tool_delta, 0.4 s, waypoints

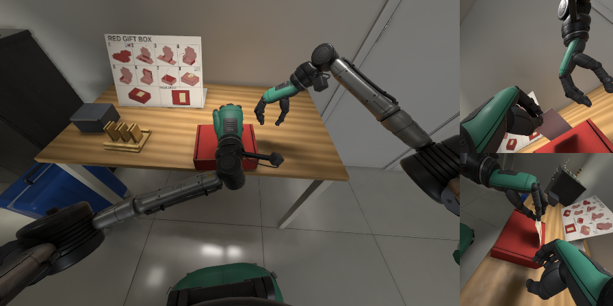R 145 354 432, 2 100 -9, -98 4 21, 36, tips 15 21 124, 21 72 125, 4 73 125, -12 73 122, -27 75 109. L 15 316 394, -4 62 79, 2 79 -62, 0, tips 15 -41 124, 21 -52 126, 5 -53 125, -12 -48 121, -28 -50 109. Base. Camera 1246, 2 77 63, 100 -2 0

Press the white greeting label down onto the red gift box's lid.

R504511500500500500501t500500500i500500500m500500500r500500500l500500500 L500536513515501500500t502488496i499508497m500504498r500501499 B500500500
